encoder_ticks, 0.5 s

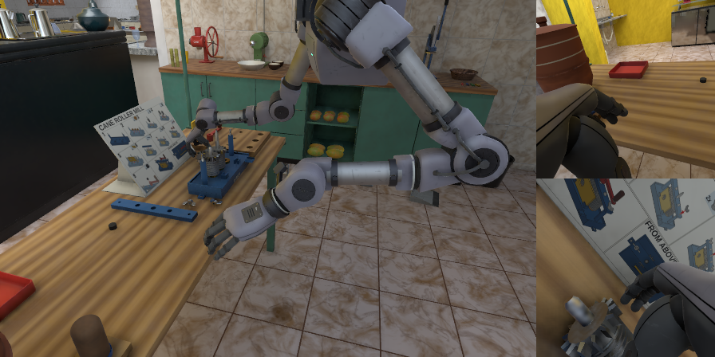R joints 12 15 70 -3 -61 6, 486 -454 48, -27 -22 -94, 95 -21 -23, 69, tips 15 5 124, 24 88 125, 5 89 125, -11 40 66, -27 38 59. L joints -51 14 135 0 -34 46, 259 279 175, 25 -35 -90, -91 -39 -10, 96, tips 15 12 123, 26 -105 124, 5 -106 125, -16 -106 122, -40 -102 103. Torso joints 562. Base. Camera 175 870 645, 1 -88 -48, -100 -2 1
2187,2215,2847,2008,1353,2120,69,15,5,124,24,88,125,5,89,125,-11,40,66,-27,38,59,1464,2210,3582,2050,1658,2567,96,15,12,123,26,-105,124,5,-106,125,-16,-106,122,-40,-102,103,562,0,0,2048

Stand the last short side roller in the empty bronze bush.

2166,2216,2869,2008,1353,2127,61,17,12,125,24,89,125,5,89,125,-11,40,65,-27,38,59,1464,2211,3582,2050,1658,2568,96,15,12,123,26,-105,124,5,-106,125,-16,-106,122,-40,-102,103,562,0,0,2048
